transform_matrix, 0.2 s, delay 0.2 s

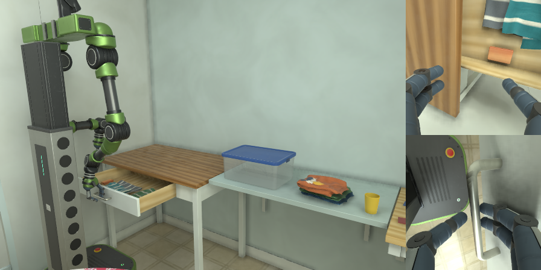R 101 -22 693, 36 0 -93, 93 -1 36, 17, tips 0 -17 145, 12 17 146, -12 16 147. L 340 221 867, 41 7 -91, -91 1 -41, 84, tips 0 51 146, 12 -50 147, -12 -50 147. Base. Camera -821 -1552 1400, 77 60 -20, 61 -79 -2
right matrix: 0.015 0.934 0.356 0.101 1.000 -0.014 -0.004 -0.022 0.001 0.356 -0.934 0.693; gripper: 0.017; thumb: 0.000 -0.017 0.145; index: 0.012 0.017 0.146; middle: -0.012 0.016 0.147
left matrix: 0.017 -0.914 0.406 0.340 -0.998 0.012 0.067 0.221 -0.066 -0.406 -0.912 0.867; gripper: 0.084; thumb: 0.000 0.051 0.146; index: 0.012 -0.050 0.147; middle: -0.012 -0.050 0.147
base: 0.000 0.000 0.000

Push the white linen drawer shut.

right matrix: 0.014 0.934 0.356 0.105 1.000 -0.014 -0.003 -0.022 0.002 0.356 -0.934 0.686; gripper: 0.001; thumb: 0.000 -0.005 0.141; index: 0.012 0.006 0.143; middle: -0.012 0.005 0.143
left matrix: 0.017 -0.914 0.406 0.340 -0.998 0.012 0.068 0.221 -0.067 -0.406 -0.912 0.867; index: 0.012 -0.051 0.147
